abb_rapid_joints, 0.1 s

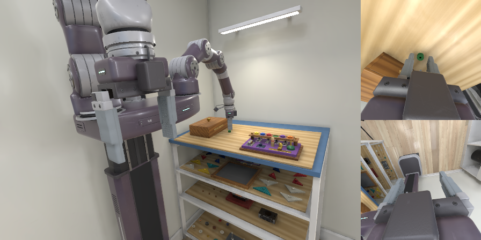R joints 12 -5 28 118 0 39 -12, 331 -246 315, 0 0 -100, 0 -100 0, 94. L joints 94 59 34 55 0 32 -65, 25 657 46, 0 0 -100, 48 -88 0, 36. Torso joints 874. Base. Camera 551 -401 405, -66 72 -23, 75 65 -11
T_ROB_R: MoveAbsJ [12.2,-4.9,28.0,118.1,0.1,38.8,-12.3], vmax, fine, tool0;
T_ROB_R: g_MoveTo 94.0;
T_ROB_L: MoveAbsJ [94.2,58.7,33.6,55.1,-0.4,32.4,-65.1], vmax, fine, tool0;
T_ROB_L: g_MoveTo 36.4;
Set_torso [874.0];
Set_base [0.0,0.0,0.0];

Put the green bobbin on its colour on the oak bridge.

T_ROB_L: MoveAbsJ [94.3,61.8,33.2,53.1,-0.4,31.4,-65.3], vmax, fine, tool0;
